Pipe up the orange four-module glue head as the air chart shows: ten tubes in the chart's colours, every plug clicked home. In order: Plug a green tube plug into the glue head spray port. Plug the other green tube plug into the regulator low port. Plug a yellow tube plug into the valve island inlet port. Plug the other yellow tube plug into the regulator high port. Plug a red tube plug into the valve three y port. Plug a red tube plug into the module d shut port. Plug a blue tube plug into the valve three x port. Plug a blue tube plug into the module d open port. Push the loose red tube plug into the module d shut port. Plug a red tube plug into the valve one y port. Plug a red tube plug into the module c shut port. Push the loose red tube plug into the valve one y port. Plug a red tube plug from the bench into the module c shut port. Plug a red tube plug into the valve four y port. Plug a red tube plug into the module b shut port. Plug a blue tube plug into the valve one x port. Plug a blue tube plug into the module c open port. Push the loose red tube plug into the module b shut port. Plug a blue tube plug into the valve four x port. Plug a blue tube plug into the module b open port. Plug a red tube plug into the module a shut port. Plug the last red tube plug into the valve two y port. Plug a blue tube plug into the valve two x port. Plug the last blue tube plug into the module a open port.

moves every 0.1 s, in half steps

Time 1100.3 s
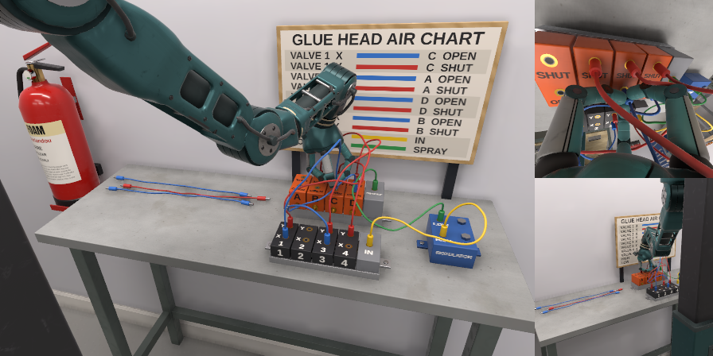C528 R531607439525595482576469443006t500495633i512507638m487507638e488552389

hold
Rt500498500i492495492m508495493
Rt500491503i500500497m501500497
Rt500487504i504502498m497502499
Rt500489503i505503499m496502499
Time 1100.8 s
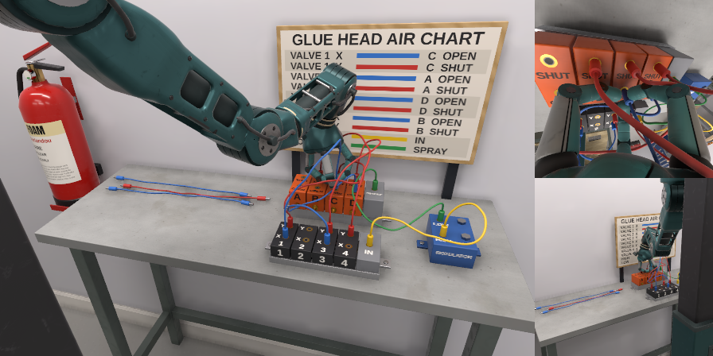C528 R531607439525595482577469443014t500485636i513508636m486508637e488552389

Ri505503499m496502499
Rm498501500
Rt500499500i503502500
hold
R502502499508504503500
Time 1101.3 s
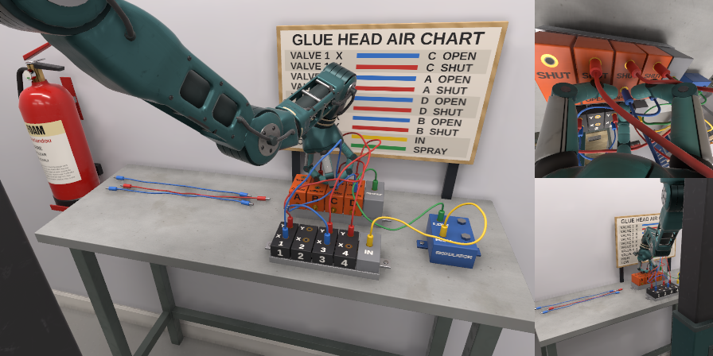C528 R531607439525595482576469443022t500481636i518510636m483510636e488552389

R501502497516508506500
R502500495518508506500i500500501
R502496495516508506500
R503496497516506506500i499499501
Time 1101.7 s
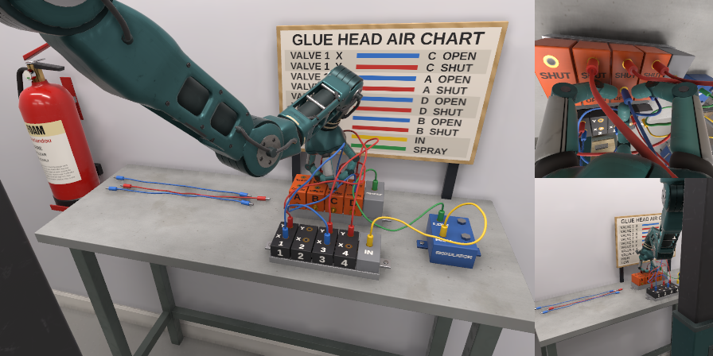C528 R531607439521598492574479437023t500481637i518510637m483510637e488556385

R503496497518506506500i499499500
R503496497518508506500
R505496496516508506500i499499500
R505494496515508505500
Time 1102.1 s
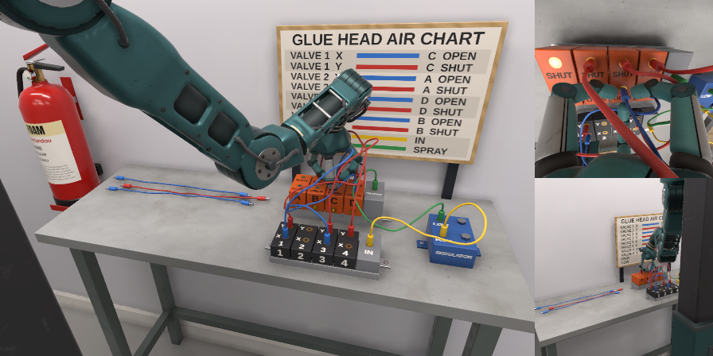C528 R532606438516599503572490431022t500481637i517510637m483510637e488558380

R502496495515506505500
R501498497510504502500
hold
hold
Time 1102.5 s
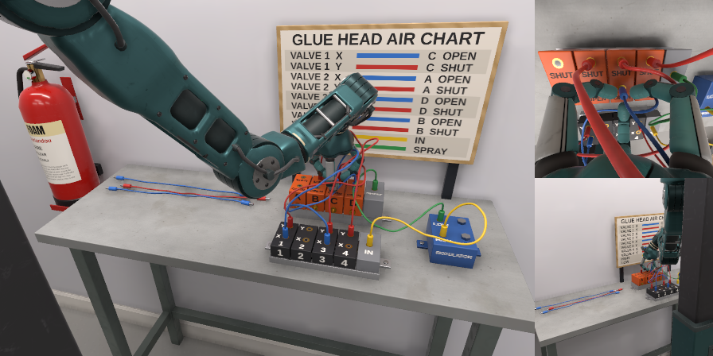C528 R532605438515598509570496428021t500481637i516509637m483510637e487560377

Rt500504500i496498500m503498500
Rt500505500i495497500m504497500
hold
Rt500504500i495497500m505497500
